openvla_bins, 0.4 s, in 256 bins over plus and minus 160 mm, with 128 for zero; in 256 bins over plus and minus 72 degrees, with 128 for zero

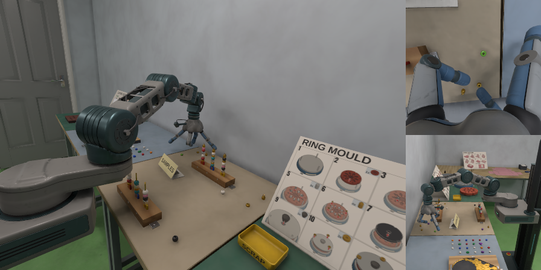R -59 66 1053, -7 95 30, 22 -28 94, 23, tips 0 -21 128, 124 0 138, 0 21 128, -124 0 138. Base. Camera 442, 7 -95 -31

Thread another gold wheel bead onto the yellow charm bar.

145 135 155 128 130 129 37 128 128 128 128 128 128 128 128 128 128 128 128 128 128 128
